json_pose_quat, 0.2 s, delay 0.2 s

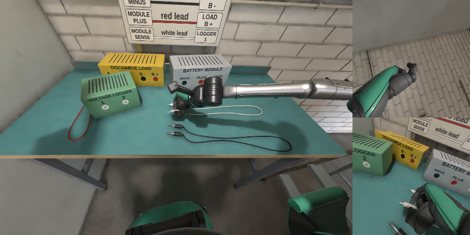R 493 -96 30, 2 34 -94, 100 -5 0, 0, tips 17 35 106, 19 56 108, 6 43 66, -9 40 59, -21 39 53. L 331 164 746, 50 -70 51, -80 -60 -3, 0, tips 53 -88 73, 17 -80 125, 4 -87 125, -13 -88 121, -28 -92 108. Base. Head -12 40. Camera 157 -18 399, 63 -16 -76, -20 -98 4
{"right": {"position": [0.493, -0.096, 0.030], "rotation": [0.120, -0.715, -0.677, -0.125], "gripper": 0.000, "thumb": [0.017, 0.035, 0.106], "index": [0.019, 0.056, 0.108], "middle": [0.006, 0.043, 0.066], "ring": [-0.009, 0.040, 0.059], "little": [-0.021, 0.039, 0.053]}, "left": {"position": [0.331, 0.164, 0.746], "rotation": [0.383, 0.437, -0.234, 0.779], "gripper": 0.000, "thumb": [0.053, -0.088, 0.073], "index": [0.017, -0.080, 0.125], "middle": [0.004, -0.087, 0.125], "ring": [-0.013, -0.088, 0.121], "little": [-0.028, -0.092, 0.108]}, "base": [0.000, 0.000, 0.000], "head": [-0.207, 0.693]}

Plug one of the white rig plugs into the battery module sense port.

{"right": {"position": [0.493, -0.095, 0.034], "rotation": [0.121, -0.715, -0.677, -0.124], "thumb": [0.019, 0.043, 0.102], "index": [0.020, 0.048, 0.105], "middle": [0.006, 0.045, 0.063], "ring": [-0.010, 0.041, 0.057], "little": [-0.021, 0.040, 0.052]}, "left": {"thumb": [0.052, -0.088, 0.073], "little": [-0.028, -0.093, 0.108]}}
